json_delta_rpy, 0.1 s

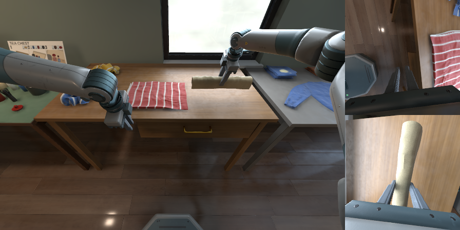R 843 -295 917, 31 0 -95, -95 0 -31, 47. L 508 191 889, 28 0 -96, 96 0 28, 20. Base. Head 0 45. Camera 138 0 1329, 70 0 -71, 0 -100 0

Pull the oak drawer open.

{"right": {"grip": 0.29}, "base": {"forward": -3.4, "left": -1.8, "turn_left": 0.0}}
